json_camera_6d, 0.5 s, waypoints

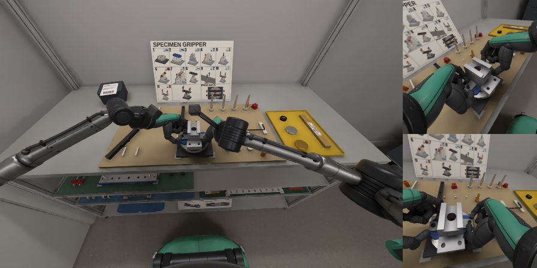R 17 9 510, -42 45 79, 40 -69 61, 4, tips 18 33 106, 18 61 108, 7 43 73, -10 40 63, -22 39 56. L -69 16 498, 40 74 54, -45 67 -59, 9, tips 17 -33 107, 16 -71 110, 6 -44 74, -10 -40 66, -21 -39 60. Base. Head -3 40. Camera 456, 1 -67 -74
{"right": {"position": [0.017, 0.009, 0.510], "rotation": [-0.816, -0.568, -0.111, 0.396, -0.688, 0.608], "gripper": 0.004, "thumb": [0.018, 0.033, 0.106], "index": [0.018, 0.061, 0.108], "middle": [0.007, 0.043, 0.073], "ring": [-0.010, 0.040, 0.063], "little": [-0.022, 0.039, 0.056]}, "left": {"position": [-0.069, 0.016, 0.498], "rotation": [0.798, 0.003, -0.602, -0.446, 0.675, -0.588], "gripper": 0.009, "thumb": [0.017, -0.033, 0.107], "index": [0.016, -0.071, 0.110], "middle": [0.006, -0.044, 0.074], "ring": [-0.010, -0.040, 0.066], "little": [-0.021, -0.039, 0.060]}, "base": [0.000, 0.000, 0.000], "head": [-0.052, 0.695]}

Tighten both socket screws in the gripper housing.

{"right": {"position": [0.017, 0.009, 0.510], "rotation": [-0.816, -0.568, -0.110, 0.397, -0.687, 0.608], "gripper": 0.004, "thumb": [0.018, 0.033, 0.107], "index": [0.018, 0.061, 0.108], "middle": [0.007, 0.044, 0.074], "ring": [-0.010, 0.040, 0.065], "little": [-0.021, 0.039, 0.060]}, "left": {"position": [-0.069, 0.011, 0.493], "rotation": [0.877, -0.153, -0.455, -0.208, 0.733, -0.648], "gripper": 0.005, "thumb": [0.017, -0.033, 0.107], "index": [0.018, -0.062, 0.108], "middle": [0.006, -0.044, 0.074], "ring": [-0.010, -0.040, 0.066], "little": [-0.021, -0.039, 0.059]}, "base": [0.000, 0.000, 0.000], "head": [-0.052, 0.695]}
